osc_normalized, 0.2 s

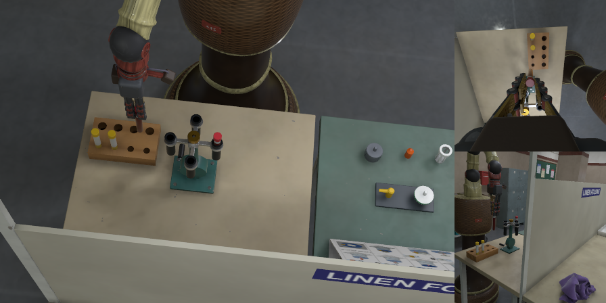R 594 0 306, 1 0 -100, -93 -36 -1, 19. Camera 1308 532 1908, -40 -16 -90, -45 89 4

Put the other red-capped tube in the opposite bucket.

[-0.009, 0.190, 0.206, 0.000, 0.000, 0.000, 0.83]
